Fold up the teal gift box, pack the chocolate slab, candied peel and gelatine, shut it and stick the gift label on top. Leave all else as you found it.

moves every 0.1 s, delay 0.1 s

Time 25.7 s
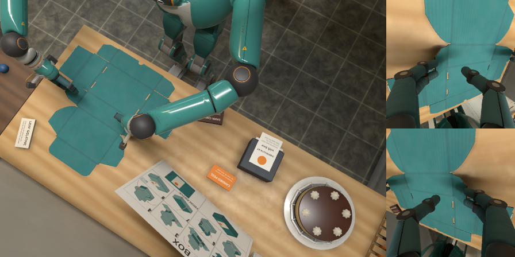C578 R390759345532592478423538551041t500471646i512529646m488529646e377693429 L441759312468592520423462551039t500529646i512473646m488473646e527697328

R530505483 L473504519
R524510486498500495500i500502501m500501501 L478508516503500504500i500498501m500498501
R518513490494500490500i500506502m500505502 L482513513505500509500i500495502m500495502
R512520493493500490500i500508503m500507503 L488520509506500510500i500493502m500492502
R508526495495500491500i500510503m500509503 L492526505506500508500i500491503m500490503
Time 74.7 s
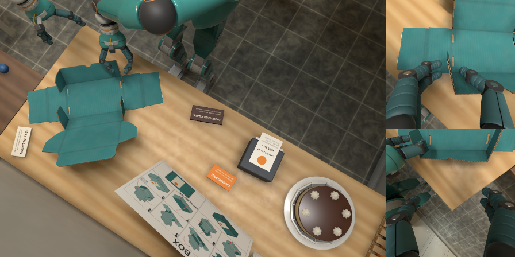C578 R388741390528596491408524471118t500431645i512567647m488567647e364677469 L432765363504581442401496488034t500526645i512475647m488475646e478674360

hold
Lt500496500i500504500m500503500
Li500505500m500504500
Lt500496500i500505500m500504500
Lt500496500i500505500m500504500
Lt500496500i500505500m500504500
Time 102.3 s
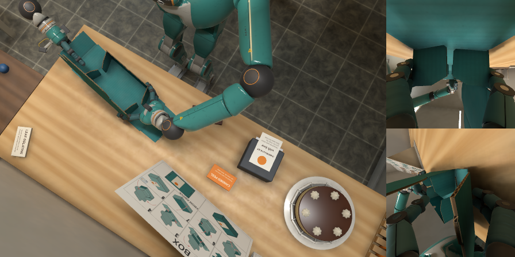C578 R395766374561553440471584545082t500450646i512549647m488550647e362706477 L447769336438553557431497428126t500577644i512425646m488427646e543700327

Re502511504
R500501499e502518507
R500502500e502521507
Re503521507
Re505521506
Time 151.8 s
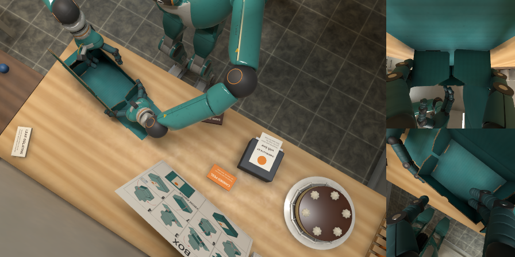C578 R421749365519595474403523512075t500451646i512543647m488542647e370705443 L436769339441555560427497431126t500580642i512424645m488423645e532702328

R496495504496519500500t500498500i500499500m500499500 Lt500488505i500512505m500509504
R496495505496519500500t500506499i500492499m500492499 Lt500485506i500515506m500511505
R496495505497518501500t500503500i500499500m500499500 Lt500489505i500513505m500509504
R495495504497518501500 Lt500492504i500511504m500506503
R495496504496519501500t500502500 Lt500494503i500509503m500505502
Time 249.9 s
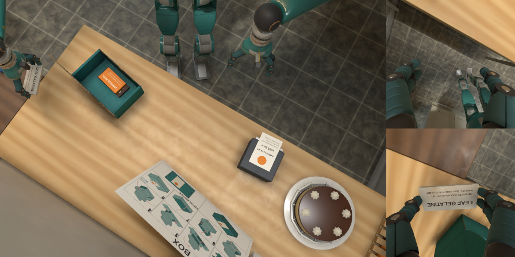C578 R356753353495600501513500599104t500436646i512557647m488558647e358699426 L547742355497599483401500514114t500566645i512435647m488435646e610687407

hold
R500500523500498500500
R500500545500496500500
R501499555500495500500
R504500555500494500500
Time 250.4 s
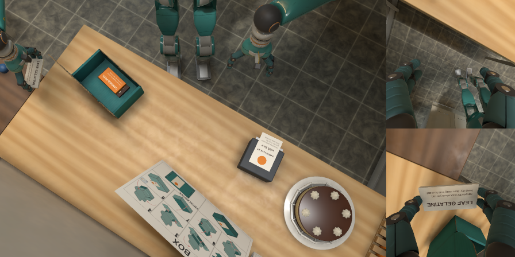C578 R356753365494600501509500600104t500436646i512557647m488558647e353690441 L547742355497599483401499514114t500566645i512435647m488435646e610687407

R511500552500493499500
R520500549500491499500
R530499544501487499500
R537498538501485499500
R542499529500483500500
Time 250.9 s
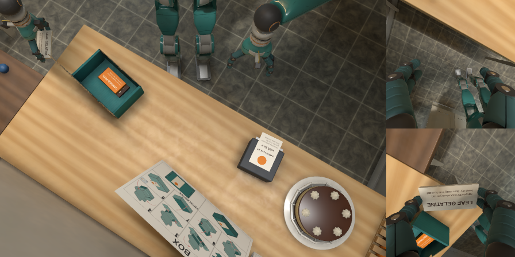C578 R368753390494600500490500599104t500436646i512557647m488558647e358663458 L547742355497599483401499514114t500566645i512435647m488435646e611687407

R545500519500482500500
R545499500501483499500
R544499482501484499500
R540500469500485499500e481574457
R537500462500487500500e494573446
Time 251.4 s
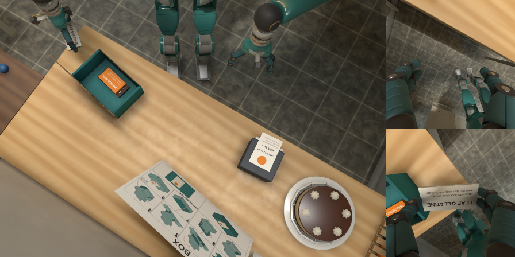C578 R392752391495600498459500591104t500436646i512557647m488558647e353681449 L547742355497599483401499514114t500566645i512435647m488435646e610687407

R537500460500487500500e507557443
R537500461500487500500e517543444
R536500461500487501500e523534447
R536502461500486500500
R536502461499486500500
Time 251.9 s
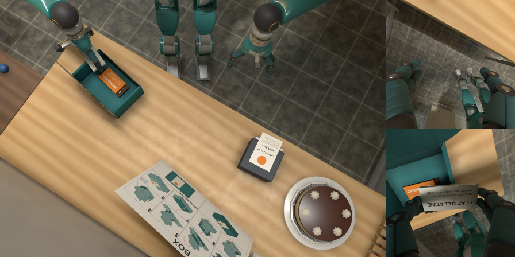C578 R411753369495600498438499579104t500436646i512557647m488558647e362704419 L547742355497599483401500514114t500566645i512435647m488435646e610686407

R534508465499487500500
R523522476499492500500
R510535489
R501535498
R499525500t500510502i500490501m500493501
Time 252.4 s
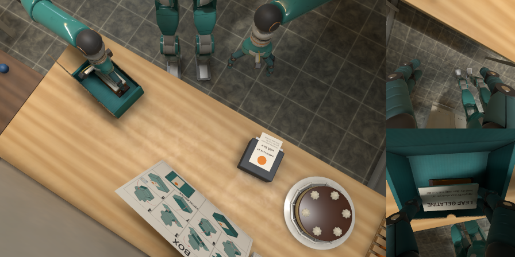C578 R423764356496600497427499569104t500436646i512557647m488558647e371713408 L547742355497599483401500514114t500566645i512435647m488435646e610687407

R500513500t500503500i500497500m500498500
Rt500499500i500501500m500501500
Rt500498500i500502500m500502500
Rt500497500i500503500m500503500
Rt500496500i500504500m500504500
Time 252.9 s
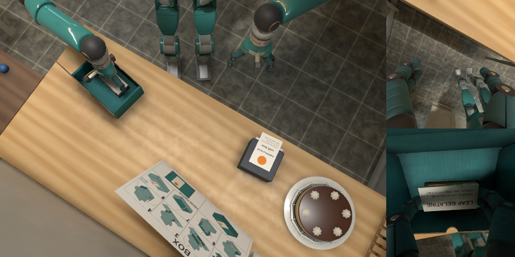C578 R423768356496600496427499569109t500434645i512560647m488560647e371715409 L547742355497599483401499514114t500566645i512435647m488435646e610686407

Rt500493500i500510500m500510500
Rt500495500
Ri500507500
Rm500502500
Rt500501500i500501500
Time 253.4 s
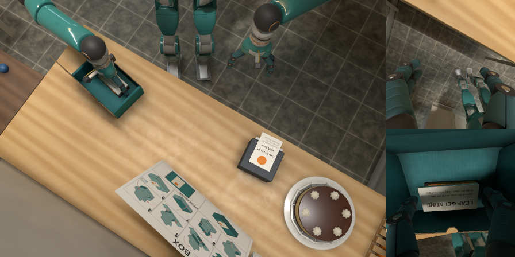C578 R423768356496600496427500569126t500427645i512571647m488571647e371715409 L547742355497599483401499514114t500566645i512435647m488435646e610686407

hold
R500497500
R500483500
R500467500
R501460503
R503462508e497476498
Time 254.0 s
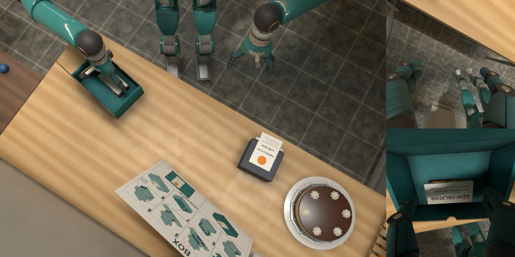C578 R423757356496600496427500569126t500428645i512571647m488571647e371709408 L547742355497599483401499514114t500566645i512435647m488435646e610686407

R507468518e495474501
R510476525e495481503
R507487518
hold
R500500500
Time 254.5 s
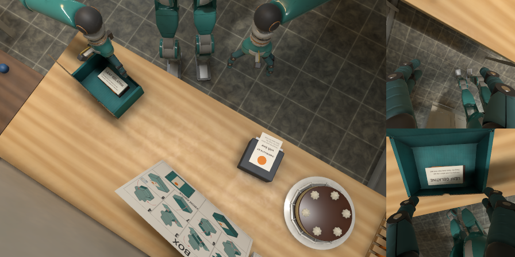C578 R426746364496600496427500569126t500428645i512571647m488571647e369701409 L547742355497599483401499514114t500566645i512435647m488435646e610687407

hold
B500500499
B500502494
B501504484
B502507472
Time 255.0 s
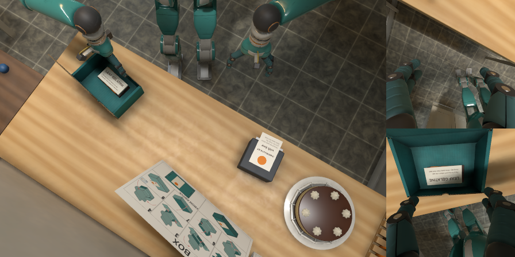C578 R425746366496600496429500570126t500428645i512571647m488571647e369701411 L545742354497599483401500516114t500566645i512435647m488435646e610687404

B503510460
B504513450
B505515442
B506516435
B506518429
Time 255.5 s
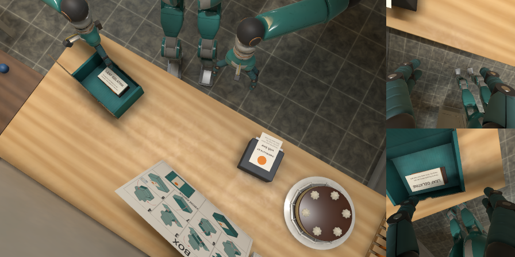C578 R412746379495600497446500584126t500428645i512571647m488571647e367701433 L527742342493599485407499538114t500566645i512435647m488435646e602687380

B506519425
B507519423
B507519422
B506519424
B506518428
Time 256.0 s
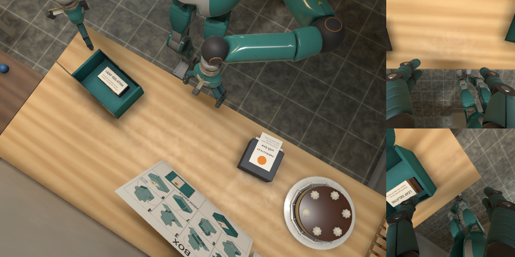C578 R401746399495600498470500595126t500428645i512571647m488571647e373701466 L502742333490599487420499560114t500566645i512435647m488435646e582687347

B506516434
B505515441
B504513449
B503510458
B502507469
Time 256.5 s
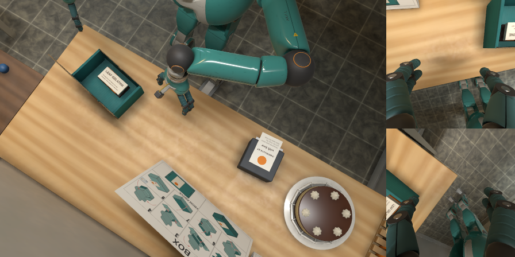C578 R396746417495600500491500600126t500428645i512571647m488571647e382701488 L481742330487599490435499576114t500566645i512435647m488435646e562687328

B501505481
B501502492
hold
hold
hold
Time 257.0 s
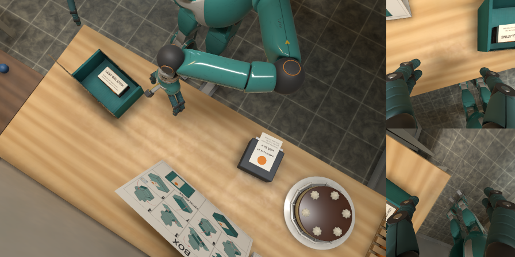C578 R395746420495600500495500600126t500428645i512571647m488571647e384701492 L477742331487599490438500578114t500566645i512435647m488435646e559687325

hold
hold
hold
hold
R495491487495500494500t500509500i500492500m500492500 L479503509499498501500t500508500i500492500m500491500
R491482473490499488500t500512500i500489500m500488500 L459506519498497502500t500511499i500487498m500486498
